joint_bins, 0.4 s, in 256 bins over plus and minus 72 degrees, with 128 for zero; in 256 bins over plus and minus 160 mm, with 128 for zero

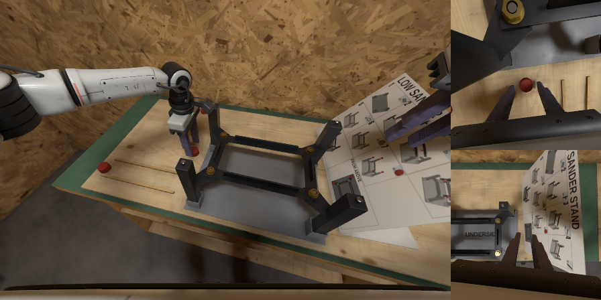R joints 128 75 -95 125 -77 105 72, 367 -340 284, 23 -7 -97, -38 -92 -2, 27. L joints 91 22 -103 73 -85 78 -53, 546 122 50, 0 0 -100, -97 24 0, 56. Torso joints 356. Base. Head 0 50. Camera 147 0 505, 64 0 -77, 0 -100 0

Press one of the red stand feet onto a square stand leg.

128 128 128 128 128 128 128 54 124 127 127 126 126 125 128 112 128 128 128 128 128 128
